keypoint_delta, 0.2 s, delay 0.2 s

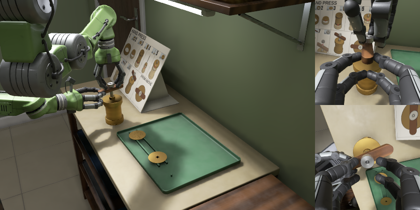R -199 506 1131, 0 100 0, 96 0 28, 31, tips 18 -23 146, 18 24 146, -18 23 147, -18 -23 147. L -244 552 1115, 77 20 61, 62 0 -78, 16, tips 18 16 146, 18 -16 146, -18 -6 142, -18 5 142. Base. Camera 683, -2 47 88, 100 3 0

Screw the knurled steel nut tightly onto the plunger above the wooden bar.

R501500500506500498495500502t500502500i500498500m500497500r500503500 L500500500490500512509500488t500482492i501525488m500513493r500487493 B500500500
